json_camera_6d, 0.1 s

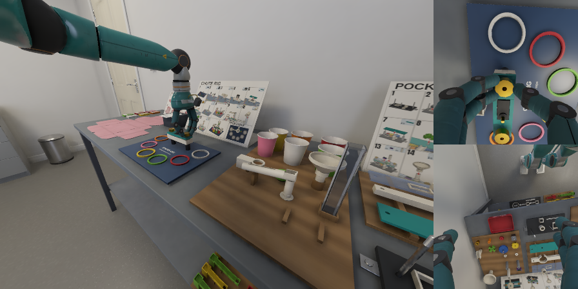R 358 -7 -230, 0 91 40, -70 -29 66, 126, tips 0 -75 146, 12 74 147, -12 74 147. L -119 -49 557, 1 91 41, -63 32 -71, 17, tips 0 18 145, 12 -16 147, -12 -16 147. Base. Head 46 24. Camera 269, 0 -91 -41
{"right": {"position": [0.358, -0.007, -0.230], "rotation": [-0.717, 0.283, -0.637, -0.697, -0.289, 0.656], "gripper": 0.126, "thumb": [0.000, -0.075, 0.146], "index": [0.012, 0.074, 0.147], "middle": [-0.012, 0.074, 0.147]}, "left": {"position": [-0.119, -0.049, 0.557], "rotation": [0.777, 0.252, -0.577, -0.629, 0.318, -0.709], "gripper": 0.017, "thumb": [0.000, 0.018, 0.145], "index": [0.012, -0.016, 0.147], "middle": [-0.012, -0.016, 0.147]}, "base": [0.000, 0.000, 0.000], "head": [0.800, 0.419]}

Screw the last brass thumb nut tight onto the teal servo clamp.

{"right": {"position": [0.358, -0.007, -0.231], "rotation": [-0.717, 0.283, -0.637, -0.697, -0.289, 0.656], "gripper": 0.126, "thumb": [0.000, -0.075, 0.146], "index": [0.012, 0.074, 0.147], "middle": [-0.012, 0.074, 0.147]}, "left": {"position": [-0.119, -0.049, 0.556], "rotation": [0.740, 0.269, -0.617, -0.673, 0.302, -0.675], "gripper": 0.002, "thumb": [0.000, 0.008, 0.142], "index": [0.012, -0.008, 0.144], "middle": [-0.012, -0.007, 0.144]}, "base": [0.000, 0.000, 0.000], "head": [0.800, 0.419]}
